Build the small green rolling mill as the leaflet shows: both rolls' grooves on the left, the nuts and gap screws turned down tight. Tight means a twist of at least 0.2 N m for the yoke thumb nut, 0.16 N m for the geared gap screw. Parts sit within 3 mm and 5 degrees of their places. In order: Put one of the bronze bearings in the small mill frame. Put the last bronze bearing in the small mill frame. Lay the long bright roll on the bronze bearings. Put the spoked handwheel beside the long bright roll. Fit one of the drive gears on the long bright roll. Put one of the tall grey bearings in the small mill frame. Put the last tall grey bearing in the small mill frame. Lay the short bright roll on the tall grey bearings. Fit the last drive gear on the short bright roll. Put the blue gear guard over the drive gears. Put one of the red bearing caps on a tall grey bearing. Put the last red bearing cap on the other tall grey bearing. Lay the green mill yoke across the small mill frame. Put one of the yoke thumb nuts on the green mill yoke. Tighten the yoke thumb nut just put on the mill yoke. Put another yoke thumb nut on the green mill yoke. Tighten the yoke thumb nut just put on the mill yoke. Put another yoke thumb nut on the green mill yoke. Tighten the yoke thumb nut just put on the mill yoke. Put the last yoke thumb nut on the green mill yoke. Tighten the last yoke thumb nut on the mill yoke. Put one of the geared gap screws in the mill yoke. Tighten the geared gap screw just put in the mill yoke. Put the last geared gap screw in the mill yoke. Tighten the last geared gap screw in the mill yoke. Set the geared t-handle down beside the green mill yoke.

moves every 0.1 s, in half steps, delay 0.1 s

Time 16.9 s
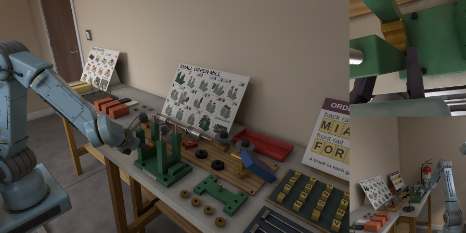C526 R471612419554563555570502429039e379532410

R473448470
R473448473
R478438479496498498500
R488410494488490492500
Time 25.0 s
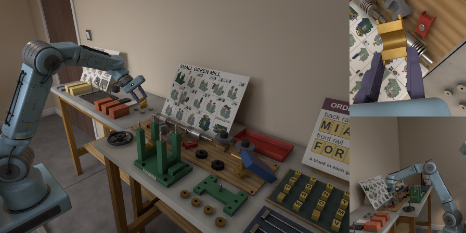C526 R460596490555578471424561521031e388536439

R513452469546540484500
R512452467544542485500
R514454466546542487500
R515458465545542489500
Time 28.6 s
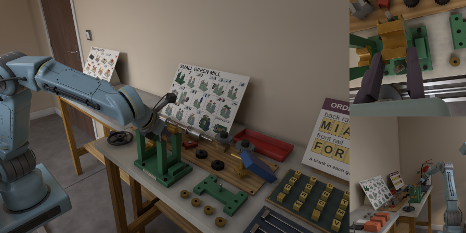C526 R494593403550570551571501429031e391539397

hold
hold
R500502500
R502508499500502500500
R502512499
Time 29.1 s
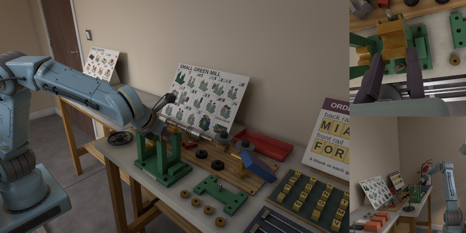C526 R494593403550570551571501429031e391539397

R500510500
R500510500
R500510500
R500510500
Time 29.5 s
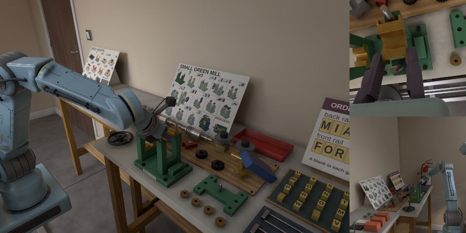C526 R494596403550570550570501429031e391540397

R499510498
R500514500
R500510500
R500510500500500500500
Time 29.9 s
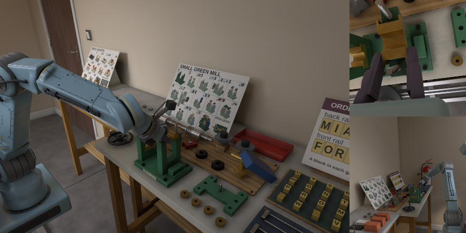C526 R494599402550570550570501429031e392540396

R500510500
R500510500
R498510501
R497510500
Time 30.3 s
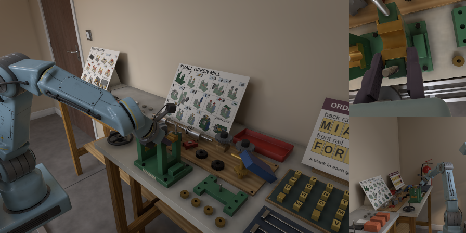C526 R494601403550571550570501429031e392540396

R499510498
R500510500
R500510500
R500510500
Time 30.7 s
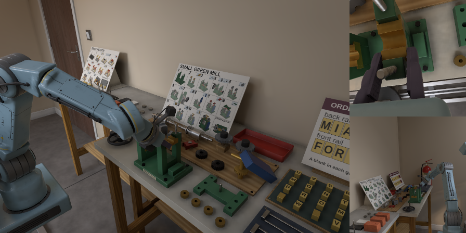C526 R494603403550571550570501429031e393541396

R500512500
R500512500
R499510498
R499508498
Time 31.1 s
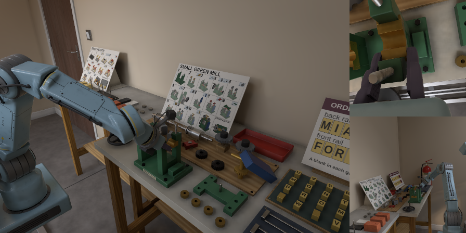C526 R494606403550571550570501429031e394541395

R500510500
R500510500
R498510501
R497510500
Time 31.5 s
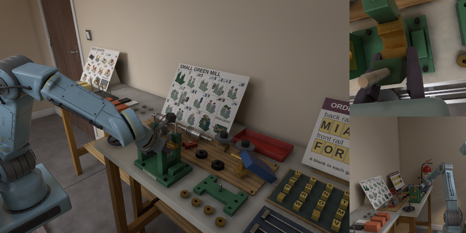C526 R494608403550571550570501429031e394542395

R499510498
R500512500
R500512500
R500510500
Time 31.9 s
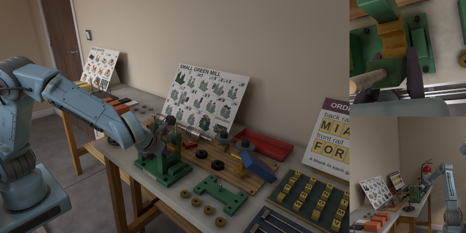C526 R494611403550571550570501429031e395542394

R499508498
R499510498
R500510497
R500510497
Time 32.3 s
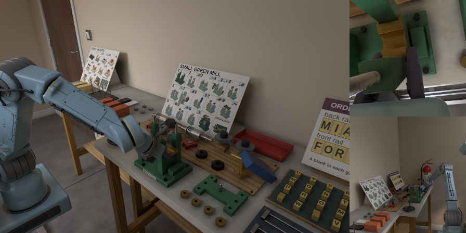C526 R494613403550571550570501429031e396543393

R499510498
R499510498
R499510498
R499510498
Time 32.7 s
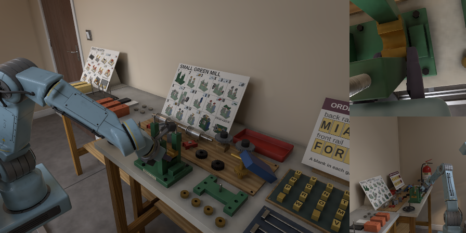C526 R494616402550570550570501429031e396543393

R497512500
R497512500e501502492
R499510498e500502490
hold
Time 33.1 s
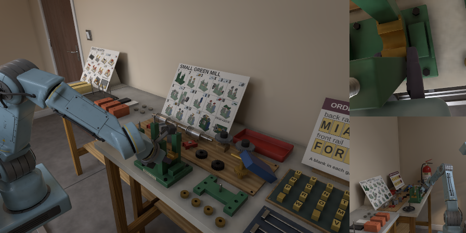C526 R494618403550570550570501429031e397544391

hold
R500500500500500500500
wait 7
R500500500500500500510
R500500500500500500508
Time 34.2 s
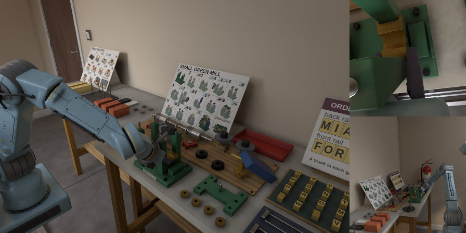C526 R494618403550570550570501429032e397544391

hold
hold
hold
R502502496
R501498492
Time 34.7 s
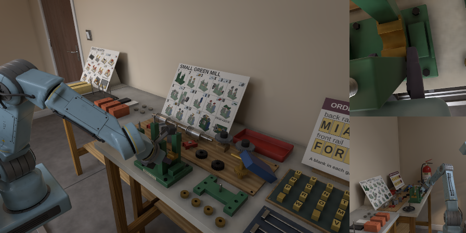C526 R494618403550570550570501429039e397544391

R489478483
R478454479498500501500
R474444474
R476446476
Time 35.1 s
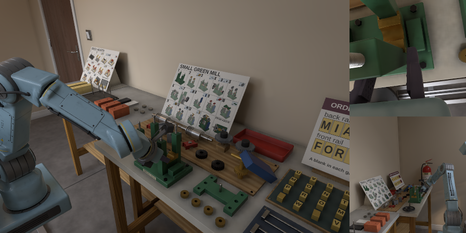C526 R491612399550571550570501429039e392541393

R476446476
R478450479
R487470487
hold
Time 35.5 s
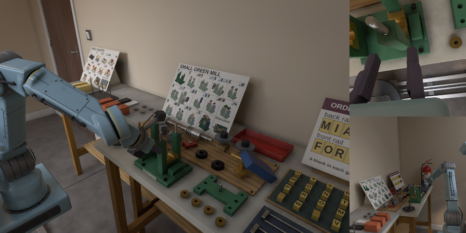C526 R486600394550571550570501428039e387538394

hold
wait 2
R500498500
R500488500e499488496
R500474500e499474496
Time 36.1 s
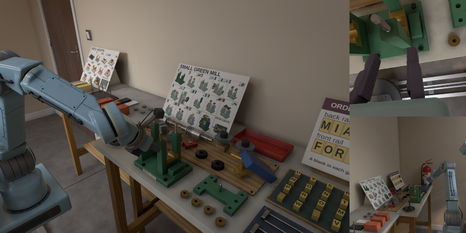C526 R486600394550571550570501429039e387537394

R500462500e499462498
R500454500e498458501
R500448500e498458501
R500454500e498460501
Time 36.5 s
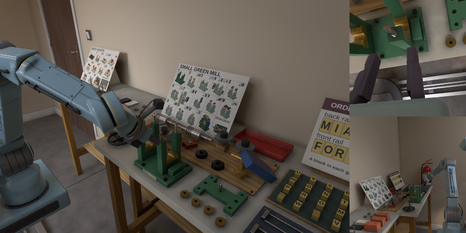C526 R486591393550571550570501429039e386528394

R500458500e501460502
R500460500e501460502
R500462500e502460499
R500464500e502460499
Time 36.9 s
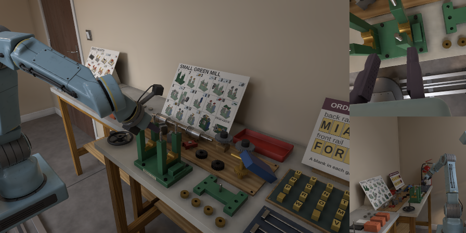C526 R486581393550571550570501429039e386519394

R500462500e502460499
R500460500e500460500
R500458500e500460500
R500460500e500460500
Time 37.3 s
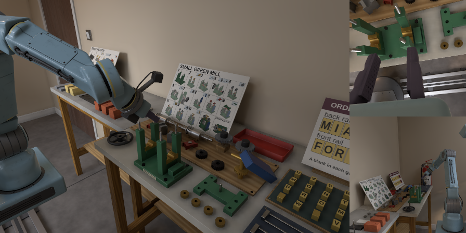C526 R486572393550571550570501429039e386510394

R500462500e500460500
R500460500e500460500
R500462500e502460499
R500470500e503462497
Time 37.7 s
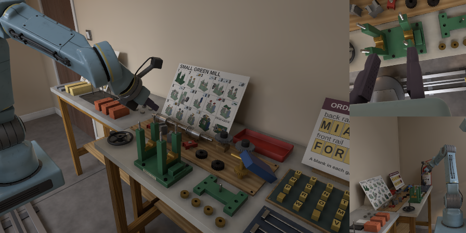C526 R486563393550571550570501429039e386502394

R500484500e503474497
hold
R500500500
hold
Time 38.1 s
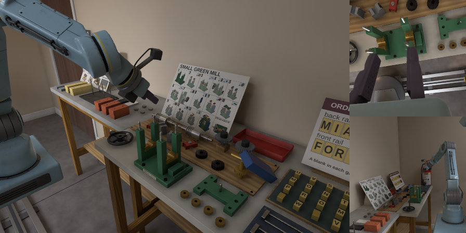C526 R486561393550571550570501429039e387498394

hold
hold
B500498500
B500491500
B500479500
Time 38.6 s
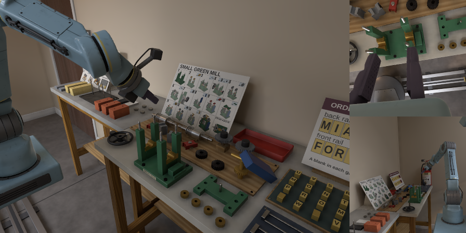C526 R486560393550571550570501429039e388498393

B500466499
B500455499
B500447499
B500442499
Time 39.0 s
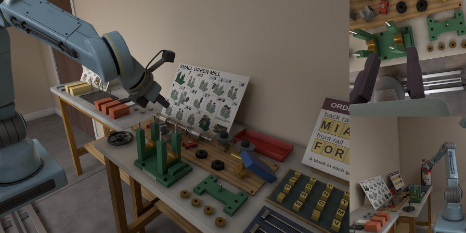C526 R497560382550571550570501428039e401498380

B501440499
B501441499
B500444499
B500450499
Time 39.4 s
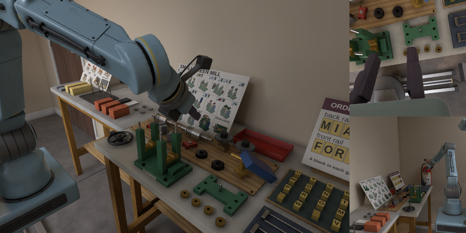C526 R516560363550571550570501428039e419498361

B500459499
B500469500
B501481500
hold
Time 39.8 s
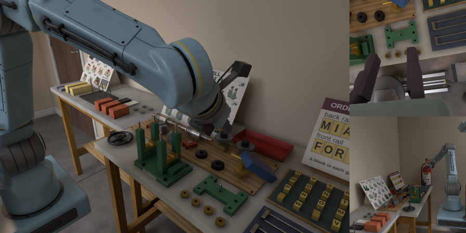C526 R528561350550571550570501428039e430498351

hold
hold
hold
hold
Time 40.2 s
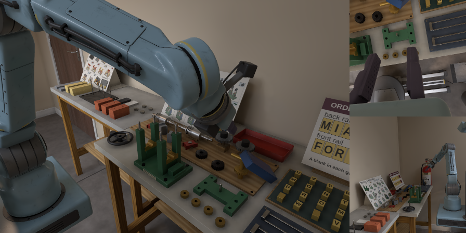C526 R529560350550571549569501428039e429498351

hold
hold
R498522548486488498518
R495546596471474495500
R495552619465468495500
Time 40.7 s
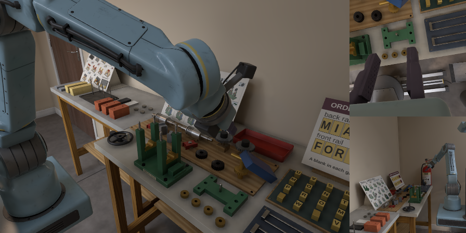C526 R528564357548574547574495433043e430497356

R495552612466468496500
R495552612468466498500
R494552615469466499500
R493550613472466500500
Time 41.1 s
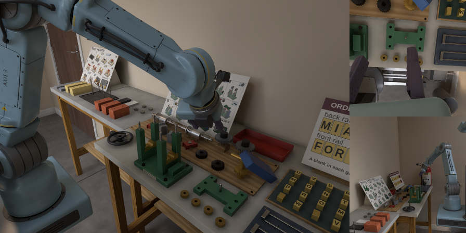C526 R527575382539584538588479457057e434497366

R493550613473464501500
R495552612473464501500
R495550612473464501500
R496550613474462503500e546526561
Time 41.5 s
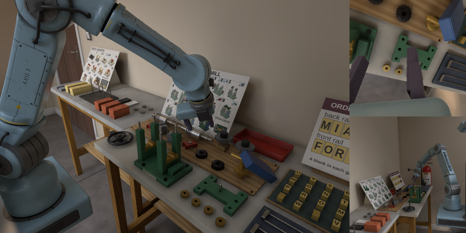C526 R526587407529591529596473488057e442501378

R495550612475462504500e547532562
R495552612477462506500
R495550612478462508500
R495550612478460508500
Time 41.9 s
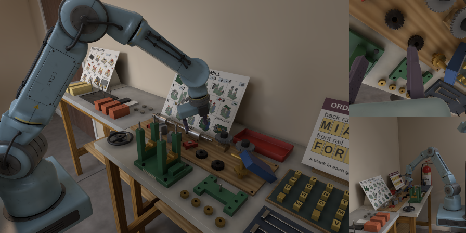C526 R525598432518596519595478521057e453509393

R493550613481460508500
R495550612482460509500
R495550612482460509500
R493550613483460511500
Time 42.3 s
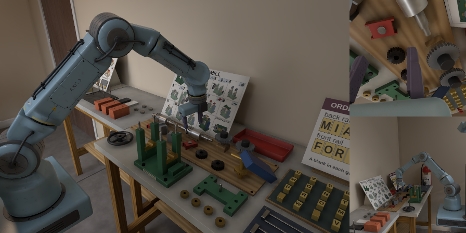C526 R524609457507599507584490553057e462523412

R493544603486462511500
R498528561493476508500
R499510521
hold
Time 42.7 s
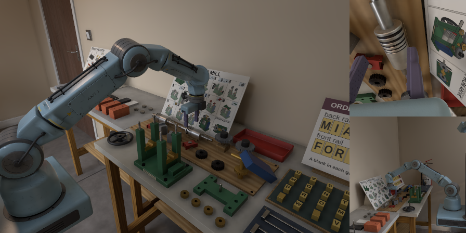C526 R523617474499600500571501570057e466535424

R500500500
R502504496
R510518487
R516536482499502498500
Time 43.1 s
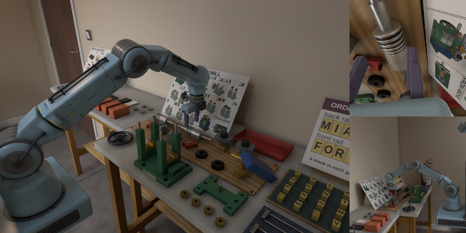C526 R523618474500600500571500570057e467536423

R515544480
R510538484
R504534489e514514492
R498528494
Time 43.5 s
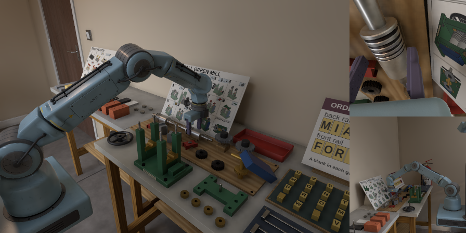C526 R526627470500600500572500570057e470540422

R497516497
hold
hold
R500500500500500500460
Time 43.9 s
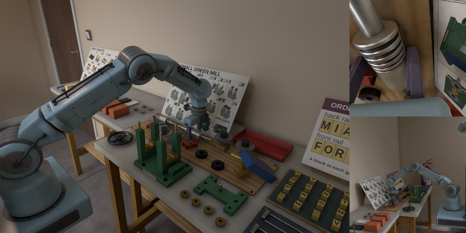C526 R526630470500600500572500570057e470541422

R500500500500500500460
R499500498500500500460
R499500498500500500460
R499500498500500500490
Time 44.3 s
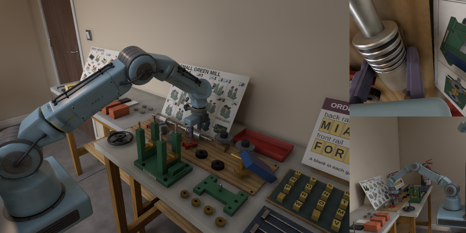C526 R526630470500600500571500570043e470540422

R500500500500500500490
R500500500498500501490
hold
hold
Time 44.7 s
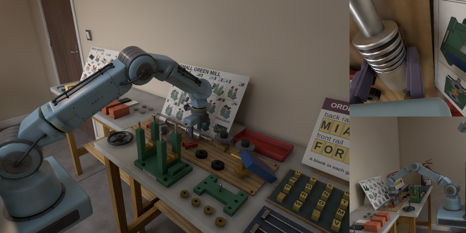C526 R526630470500600499571500570043e470541422

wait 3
R499466498
R497432497502500499500
R486402486505500496500
R476392473506500495500
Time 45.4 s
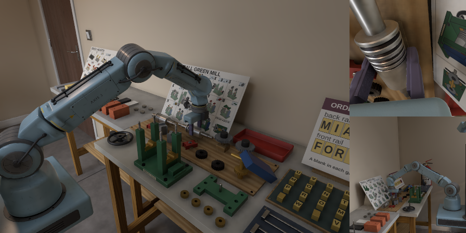C526 R525621469501600501571499570042e467533419

R474392467506500495500
R472396466505500493500
R471400464505500493500e453430451
R467402462506500495500
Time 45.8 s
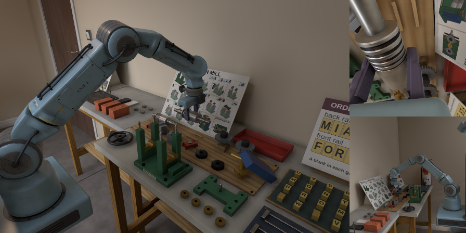C526 R520600462507600506571491570042e456516409

R461412452508500494500
R451428442508500494500
R444450430507500492500
R439470424507500492500
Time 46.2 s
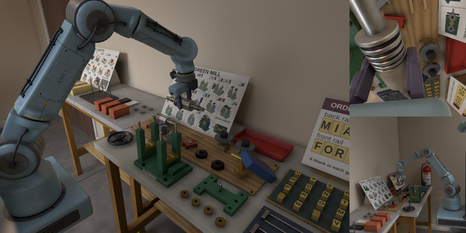C526 R510584451512599512571483569042e441501397

R437484422506500495500
R436492420506500495500
R436500420505500493500
R440510425505500493500
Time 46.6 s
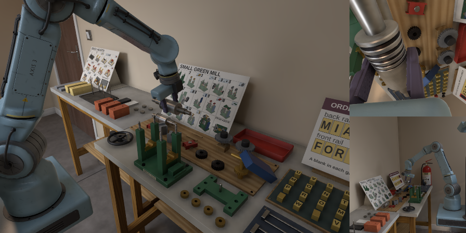C526 R497582433518597518569475567042e423492386

R457538443505500496500
R476560463
R492544483
hold
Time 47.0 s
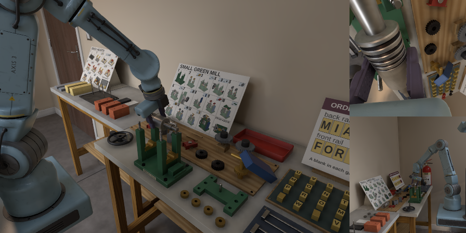C526 R489593423521596521569471567042e421492384

R496492498
hold
R499496498
R500498497500498503500
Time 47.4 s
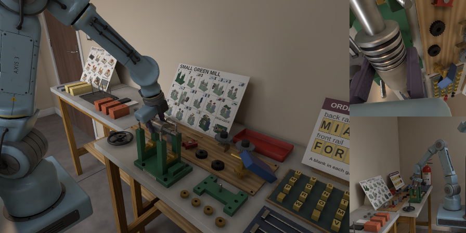C526 R489593423521596521569471567042e421492384

R500502497
R500504497
R497506497
R499504498
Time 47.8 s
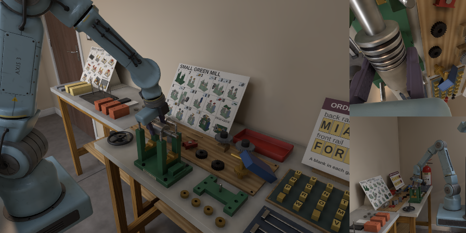C526 R489595422520596521568471567042e423492384

R499504498
R497504500
R497504500
R499504498
